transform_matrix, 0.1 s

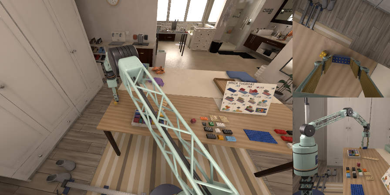R 834 653 52, 0 0 -100, 95 32 0, 75. Base. Camera 63 221 783, 73 10 -67, 13 -99 0
matrix: -0.317 0.949 0.000 0.834 0.949 0.317 -0.002 0.653 -0.002 -0.001 -1.000 0.052; gripper: 0.075
base: 0.000 0.000 0.000

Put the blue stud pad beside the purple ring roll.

matrix: -0.316 0.949 0.000 0.834 0.949 0.316 -0.002 0.653 -0.002 -0.001 -1.000 0.054; gripper: 0.065
